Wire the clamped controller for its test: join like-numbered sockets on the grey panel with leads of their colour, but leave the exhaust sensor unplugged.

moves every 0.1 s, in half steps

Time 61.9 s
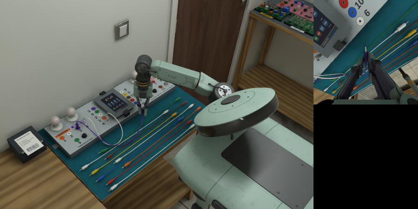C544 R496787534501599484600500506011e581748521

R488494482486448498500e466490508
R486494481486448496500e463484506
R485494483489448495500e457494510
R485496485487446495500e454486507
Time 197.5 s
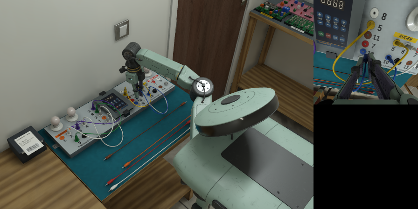C544 R489789563512599493550500586011e559745525

R491500490500516500500
hold
R498500499500502500500
hold
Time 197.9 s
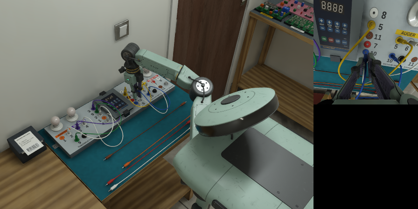C544 R488789562512599492557500582011e559745525

R500500500
hold
hold
hold
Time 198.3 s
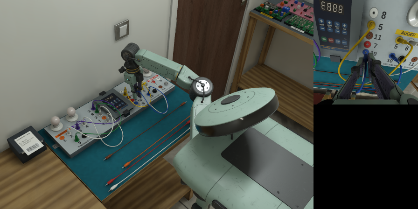C544 R488789562512599492557500582011e559745525

hold
hold
hold
hold
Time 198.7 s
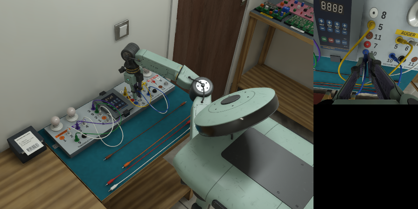C544 R488789562512599492557500582011e559745525

R500502500498500499500
R500504500499500497500
R500508500
R500512500
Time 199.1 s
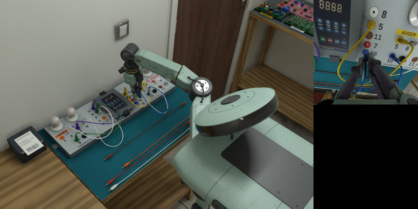C544 R488790562513599492557500582011e558745526

R500514500
R500512500
R500510500
R500510500
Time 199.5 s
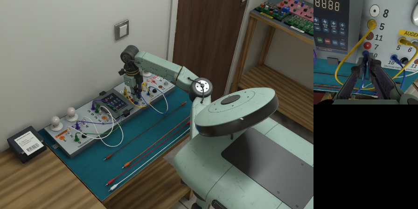C544 R488793562513599492557500582011e559746526

R500512500
R500518500
R500528500
R500534500
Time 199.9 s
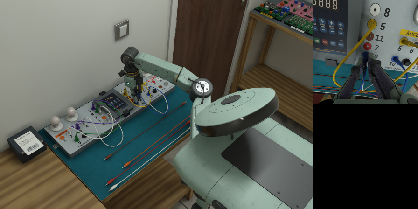C544 R488795562513599492557499582011e559747526

R500532500
hold
hold
R499512502
R500502500
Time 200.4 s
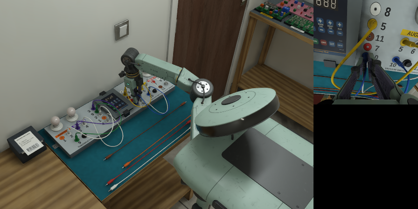C544 R488796562512599492557499582011e560748526

R500498500
R500494500
hold
hold
R500494500500500500510
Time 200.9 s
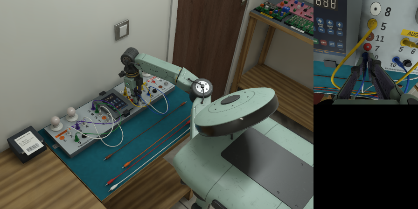C544 R488796562513599492557500582011e560748526

R500494500500500500507
hold
hold
R500492500
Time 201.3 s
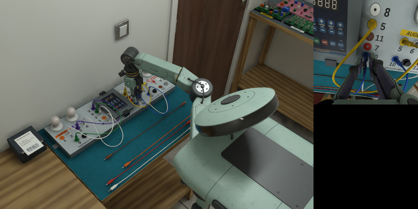C544 R488795562513599492557500582018e559747526

R500474500
R502454496
R506438492
R511428479500496500500
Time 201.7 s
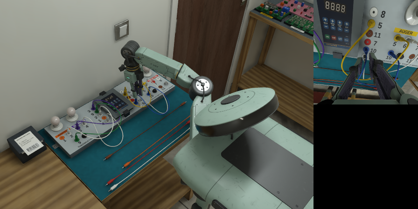C544 R488786561513599492557500582018e559743525

R516430457500488500500
R513450432501474503500
R505480411500462504500
R497502399500454504500
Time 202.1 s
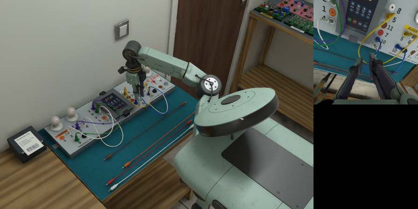C544 R490775545512599496537500593018e565737521

R491510397500450504500
R491510397500450504500
R493510397498452506500
R493512397498452506500
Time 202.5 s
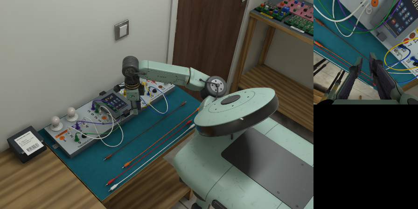C544 R489777525509600500506499600018e571738521

R491512397498450506500
R489510396496450505500
R490510394496450505500
R491512397496452505500
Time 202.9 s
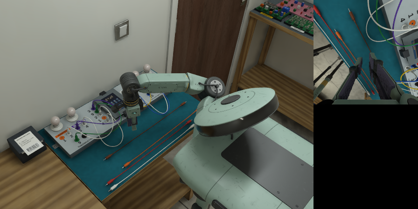C544 R487779500504600503465499594018e569740522

R491512397496450505500
R489518400496452505500
R490530405494456504500
R493544423495464502500
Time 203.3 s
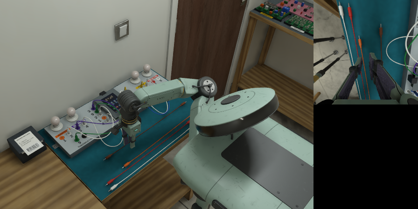C544 R485784480501600501436499576018e561743524

R494558448497474503500
R497558471497486501500
R498544488
R499526497
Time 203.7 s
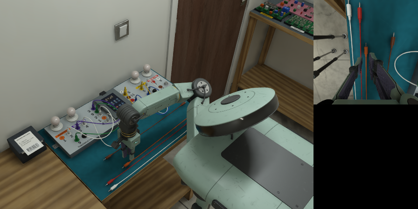C544 R484795474500600500429500570018e556747526

R500512500
hold
hold
hold
R498512499500498500500
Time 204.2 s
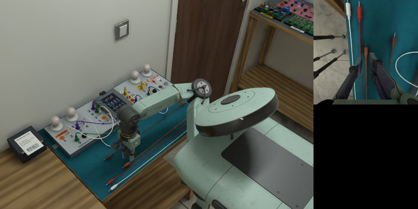C544 R484796474500600500429500570018e556748527

R497524497
R497534497500498500500
R497534497500498500500
R499530497
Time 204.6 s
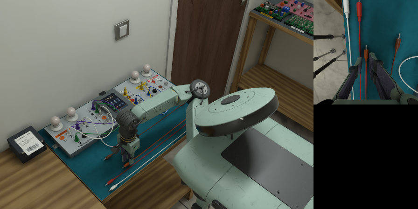C544 R483802473500600500428500569018e555751528

R498522499
R500514500
R500508500499500502492
hold
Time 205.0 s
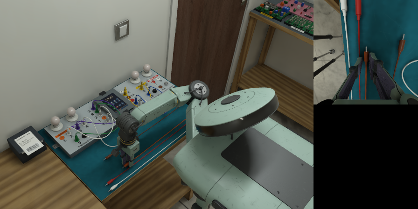C544 R483806473500600500428500569017e555753528

R500500500500500500500
R500500500
R500498500
R500486500
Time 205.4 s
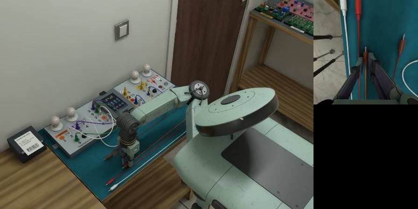C544 R483806473500600500428500569011e555753528

R497468497500502500500
R486452486503512497500
R472444473504526495500
R455456457505538493500
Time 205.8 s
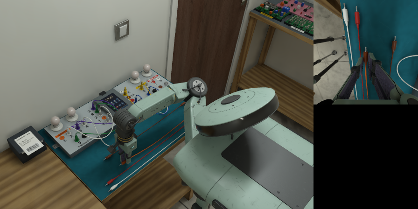C544 R480797470502600502435500576011e550744526

R443472448506548492500e400450469
R439482444506552492500e385484474
R439484444504554491500e384502471
R439486449503554488500e402490464
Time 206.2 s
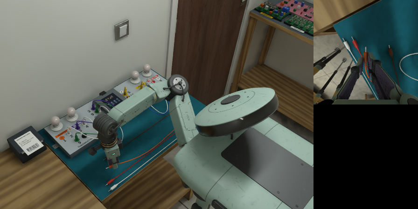C544 R469792460509600504462500592011e527738519

R441488458503554488500e418492464
R443492476502552490500e433510474
R446496495500552489500e452510480
R447498513498552490500
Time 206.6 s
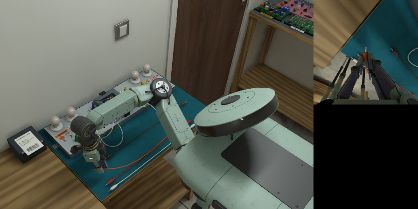C544 R455790453520598498506500600011e511738513

R449498529499552491500
R449502539498552490500
R451504545496552490500
R450508548495552491500
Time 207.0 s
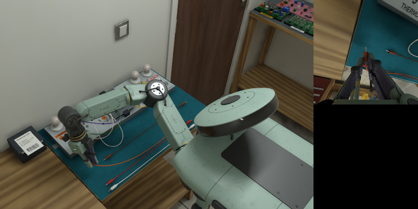C544 R444790461525596487544500590011e508739511

R450512548497548492500
R455520542496536494500
R463524537497524497500
R470528531498514499500
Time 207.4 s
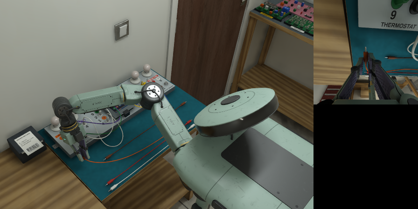C544 R434794470525594477568500574011e505743511

R476528522500508500500
R482524516
R488516512
R496508505
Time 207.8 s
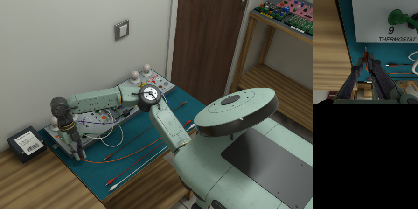C544 R430799474525594476570500571011e503746511

hold
hold
R500500500
R497500501
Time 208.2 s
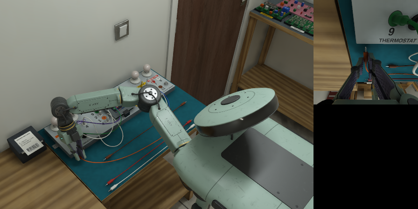C544 R430799474525594476570500571011e503746511

R493500506499500502500
R489498511503500503500
R489494511508500508500
R491488507514500514500
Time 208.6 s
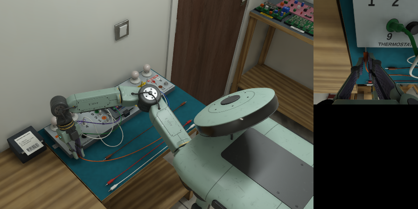C544 R428798476521596480570500571012e503745511

R493486506516500518500
R492486510518500518497
R491490511518500518507e518488508
R489490511518500518500e514504512
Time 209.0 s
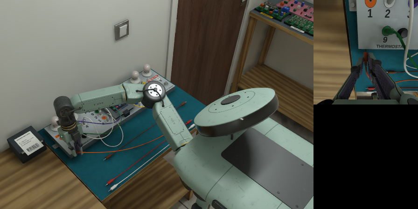C544 R427796478508599493570500572012e507741511

R489494511515500517500e512508512
R492496510514500514500e510506508
R492498508511500511500e506508507
R496498505508500508490e502508505
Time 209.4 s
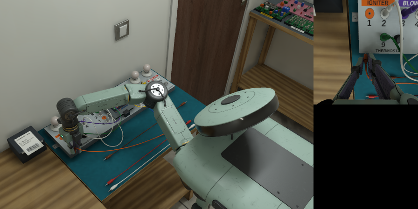C544 R425795479498600502570500571012e509742513

R499486502
R500468500
R497438501
R492420510499500497500
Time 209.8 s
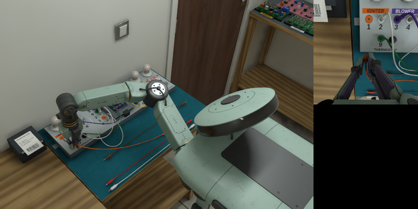C544 R424785480497600503570500572011e509740512

R470430535494502493500
R448458558489500489500
R434488570488500488500
R434508570489500489500
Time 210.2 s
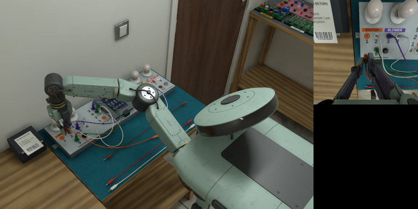C544 R413777492505600494570501571011e499739505

R448530558493500491500
R460548544496500494500
R477548525497500497500
R491536511
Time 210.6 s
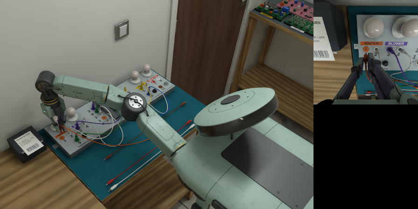C544 R406786500510599490570500571011e488746498

R498522504
hold
hold
hold
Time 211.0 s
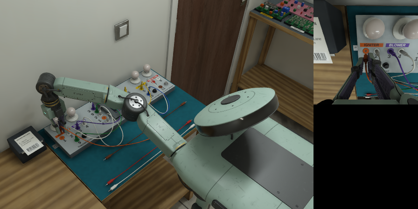C544 R406787501510599490570500571011e488748499

R497510501499500497500
R496518505
R498520506
R500516504498500499500
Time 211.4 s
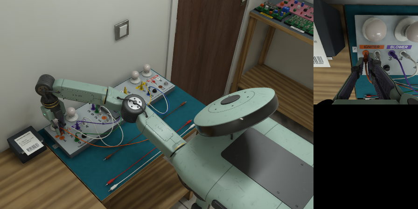C544 R406791501511599489570500571011e487749498

R500512500
R498512499500500500500
R500510500
R502508501
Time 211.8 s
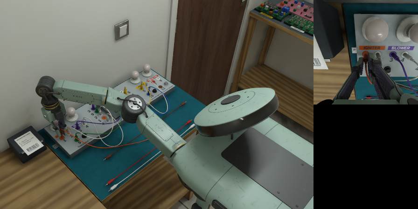C544 R406793501511599489570500571011e487750499

R500508500
hold
hold
R499510502
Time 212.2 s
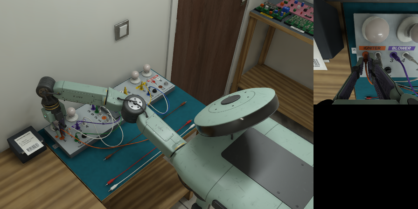C544 R406793501511599489570500571011e487751499

R499518502
R499526502
R499532502
R499528502
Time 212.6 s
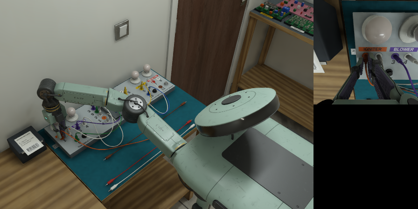C544 R406796501511599489570500571011e488752501

hold
R499512502
R499500502
R499496502
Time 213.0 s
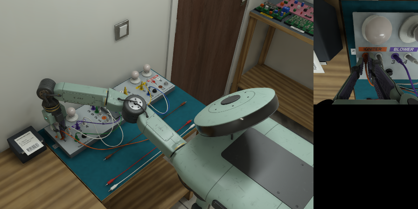C544 R406796501511599489570500571011e488752500

R499494502
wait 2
R499494502500500500510
R499494502502500501507
hold
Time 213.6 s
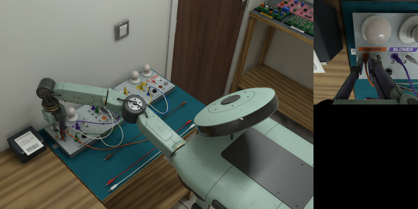C544 R406795501511599489570500571016e487751500

hold
R500490500
R500472500
R502450494
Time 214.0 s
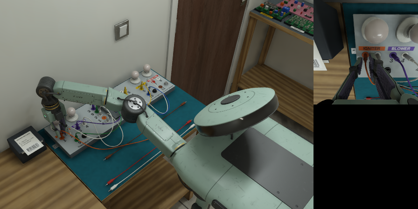C544 R406792502511599489570500571018e487750499

R508432490
R526426489500506500500
R553432487499518502500
R578452495501534503500
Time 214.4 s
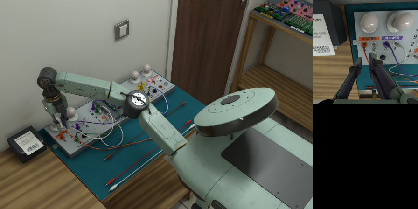C544 R412777499510599489574500567018e492742501

R595482505502548501500
R604504511502554501500
R608510512502558501500
R608508512502560501500
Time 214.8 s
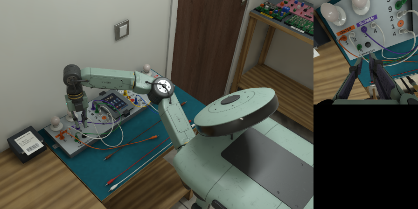C544 R433776501503599489594500534018e518737515

R605508513503558499500e617498538
R605510513503556499500e608512532
R604510515503558499500e613504521
R607510514503558497500e611506514
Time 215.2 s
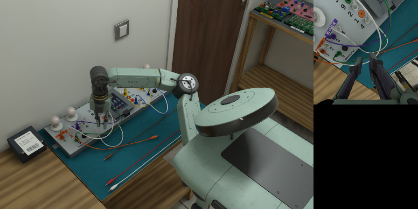C544 R456778503498600492600501492018e544736522

R607508514503558497500e605516509
R604510515503558497500e607508497
R606510516503558497500e612494481
R606508516503558497500e612488471
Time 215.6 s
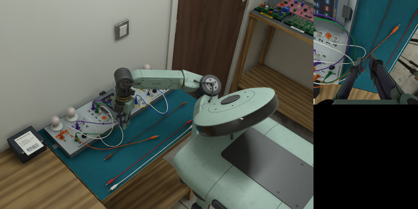C544 R478780506497600496587501451018e568737521

R604508515502558496500e607490462
R602514514502556494500e602494458
R600524515502554494500
R582540512500546496500
